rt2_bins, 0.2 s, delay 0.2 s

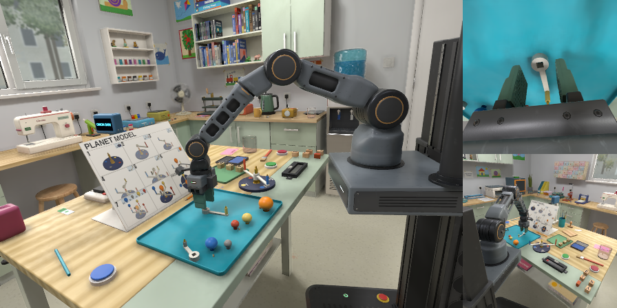R 600 84 46, 0 0 -100, -25 -97 0, 43. Base. Camera 349 844 437, 18 -94 -28, -98 -17 -8

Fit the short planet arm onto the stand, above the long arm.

0 128 127 121 128 128 128 139 128 128 128
